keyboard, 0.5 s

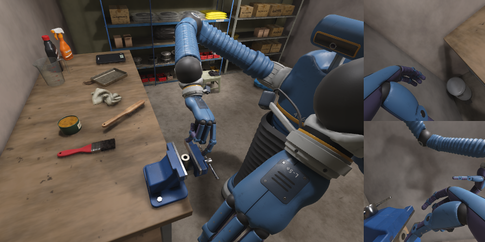R 59 433 382, -17 93 -33, 54 -19 -82, 43, tips 16 0 143, 15 83 142, 7 34 76, -9 32 69. L 106 314 114, 0 100 0, 82 0 57, 116, tips 15 27 139, 23 -111 142, 6 -111 142, -10 -112 137. Camera 1506, 2 66 75, 100 -3 0

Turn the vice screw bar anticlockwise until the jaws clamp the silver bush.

R> d63 f3 s1 k4 q8 j18 z20 thumb 1 -6 1 index 0 11 0 middle 0 2 3
